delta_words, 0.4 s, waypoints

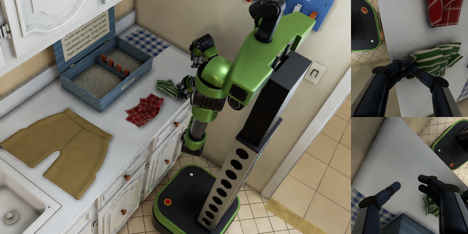R 328 1432 1606, -1 100 7, 21 7 -98, 36, tips 0 -27 145, 12 26 147, -12 26 147. L 266 1504 1411, -22 95 21, -70 -30 64, 0, tips 0 5 143, 12 -6 145, -12 -5 145. Base. Camera 1539, 12 77 63, 99 -15 0

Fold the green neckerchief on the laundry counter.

R left 53 down 13 near 20 ccw 1 close 1t500499500i500501500m500500500 L right 0 tipaway 0t500488494i500511495m500511495
